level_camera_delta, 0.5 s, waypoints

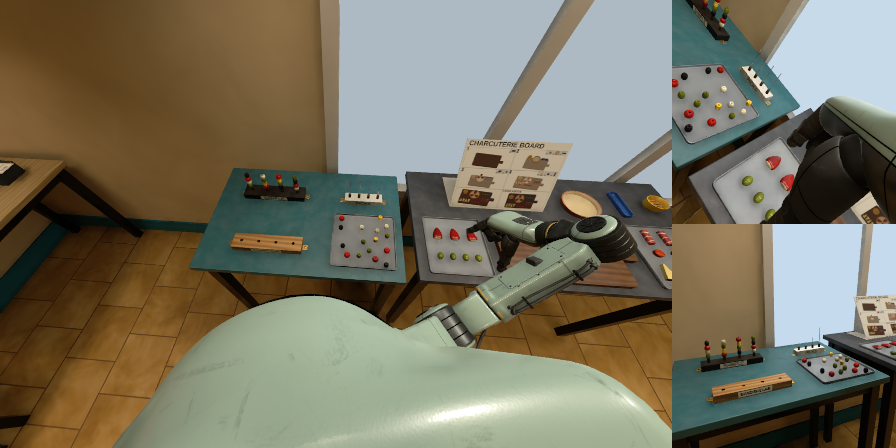R 432 613 337, 0 100 0, -34 0 94, 81, tips 20 -13 147, 20 121 150, 8 53 95, -13 49 82. Base. Camera 927, 0 83 56, 100 0 0

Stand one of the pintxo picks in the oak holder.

R500500500500500500501t500500500i500504498m500500494r500500498 B528500509
